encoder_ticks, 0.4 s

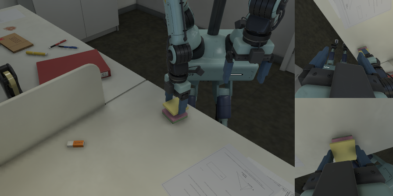R joints -21 17 -24 132 -28 26 79, 263 -203 807, 0 0 -100, -85 -53 0, 71. L joints -36 28 0 84 -22 74 41, 363 -20 1003, 0 0 -100, 0 -100 0, 94. Torso joints 292. Camera 975 -306 1441, -76 0 -65, 0 100 0
1814,2246,1771,3545,1725,2349,2949,71,1641,2368,2044,3007,1803,2890,2518,94,292

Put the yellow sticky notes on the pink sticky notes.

1829,2292,1767,3544,1723,2302,2950,65,1641,2368,2044,3007,1803,2890,2518,94,292
